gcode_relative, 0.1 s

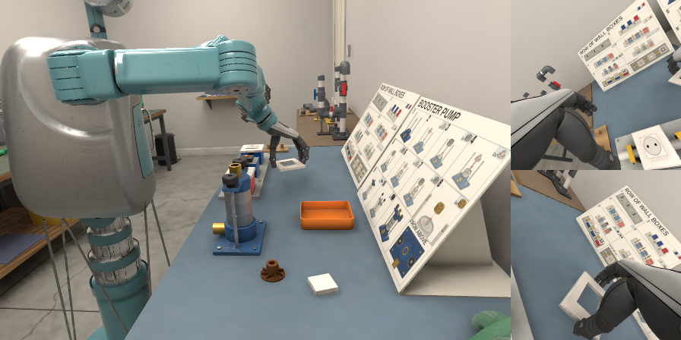R 561 -10 70, 1 -5 -100, 100 7 1, 78, tips 15 1 124, 21 94 125, 4 94 125. L 522 262 233, 0 0 -100, -100 0 0, 89, tips 15 5 124, 21 -99 125, 4 -99 125. Base. Camera 263 -971 382, 19 93 -31, 97 -22 -7

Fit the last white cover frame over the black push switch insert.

T1 G91 G1 X-9.5 Y7.8 Z15.6 A0.0 B0.1 C-2.3 S63.0
T2 G91 G1 X0.0 Y0.0 Z0.0 A0.0 B0.0 C0.0 S89.4
